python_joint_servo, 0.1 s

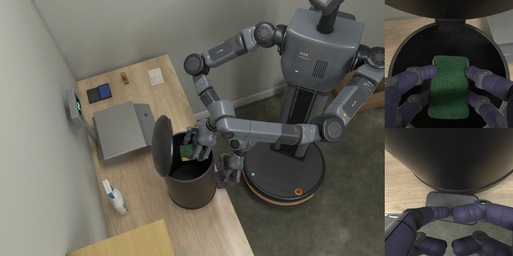R joints 49 56 -80 110 -157 73 24, 572 -232 940, 52 -25 -82, -67 -71 -21, 2, tips 1 -7 175, 22 13 130, -22 13 130, -22 -13 130. L joints 74 -11 -55 60 -128 81 -85, 653 -335 1297, 31 -42 -85, -80 -60 0, 42, tips 22 34 176, 22 -27 176, -22 -31 177, -22 32 177. Torso joints 854. Camera 1242 68 2593, -45 -29 -84, -44 90 -8
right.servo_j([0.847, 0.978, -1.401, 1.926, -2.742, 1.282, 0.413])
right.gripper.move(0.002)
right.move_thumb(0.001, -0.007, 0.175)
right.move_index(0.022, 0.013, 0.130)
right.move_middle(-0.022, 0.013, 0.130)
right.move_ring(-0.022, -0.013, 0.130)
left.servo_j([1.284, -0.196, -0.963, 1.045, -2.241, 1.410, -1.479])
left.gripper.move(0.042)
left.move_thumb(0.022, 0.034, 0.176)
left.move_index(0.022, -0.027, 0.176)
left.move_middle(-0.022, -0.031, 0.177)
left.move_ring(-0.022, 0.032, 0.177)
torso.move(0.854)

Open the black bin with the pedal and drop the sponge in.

right.servo_j([0.844, 0.970, -1.406, 1.909, -2.740, 1.277, 0.408])
right.gripper.move(0.006)
right.move_thumb(-0.001, -0.010, 0.178)
right.move_middle(-0.022, 0.014, 0.129)
right.move_ring(-0.022, -0.014, 0.129)
left.servo_j([1.282, -0.203, -0.967, 1.031, -2.244, 1.399, -1.479])
left.gripper.move(0.027)
left.move_thumb(0.022, 0.032, 0.176)
left.move_index(0.022, -0.025, 0.175)
left.move_middle(-0.022, -0.025, 0.176)
left.move_ring(-0.022, 0.026, 0.176)
